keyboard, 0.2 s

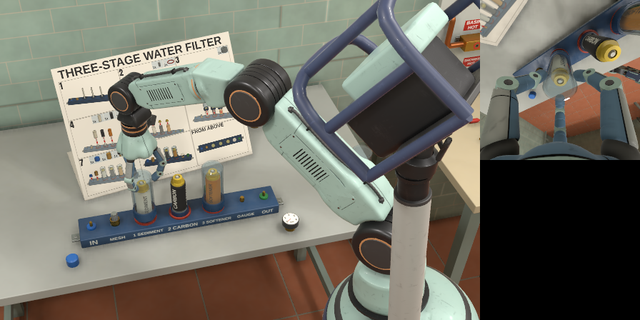R -237 1097 1202, 0 100 0, 68 0 -74, 48, tips 0 -31 146, 27 16 146, -29 17 146. Base. Camera 1266, 0 65 76, 100 -1 0

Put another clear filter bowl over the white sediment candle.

> f2 e5 x15
